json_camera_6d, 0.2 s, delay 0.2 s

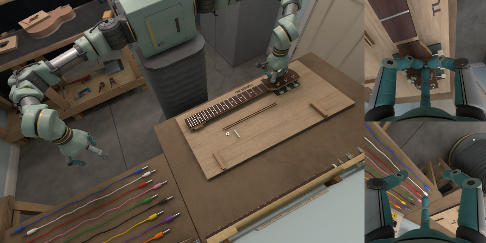R -346 127 672, 16 52 84, 69 -67 28, 80, tips 0 -48 147, 42 24 147, -42 24 147. L 447 -215 859, 22 51 83, -62 -58 52, 10, tips 0 13 133, 11 -7 132, -11 -6 132. Base. Camera 739, -16 -52 -84
{"right": {"position": [-0.346, 0.127, 0.672], "rotation": [-0.702, -0.537, 0.468, 0.694, -0.666, 0.276], "gripper": 0.080, "thumb": [0.000, -0.048, 0.147], "index": [0.042, 0.024, 0.147], "middle": [-0.042, 0.024, 0.147]}, "left": {"position": [0.447, -0.215, 0.859], "rotation": [-0.750, 0.633, -0.192, -0.625, -0.582, 0.521], "gripper": 0.010, "thumb": [0.000, 0.013, 0.133], "index": [0.011, -0.007, 0.132], "middle": [-0.011, -0.006, 0.132]}, "base": [0.000, 0.000, 0.000]}

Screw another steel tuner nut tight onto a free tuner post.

{"right": {"position": [-0.346, 0.126, 0.672], "rotation": [-0.702, -0.537, 0.468, 0.694, -0.665, 0.276], "gripper": 0.080, "thumb": [0.000, -0.048, 0.147], "index": [0.042, 0.024, 0.147], "middle": [-0.042, 0.024, 0.147]}, "left": {"position": [0.446, -0.217, 0.857], "rotation": [0.166, 0.823, -0.543, -0.961, 0.258, 0.098], "gripper": 0.012, "thumb": [0.000, 0.014, 0.132], "index": [0.012, -0.007, 0.132], "middle": [-0.012, -0.007, 0.132]}, "base": [0.000, 0.000, 0.000]}
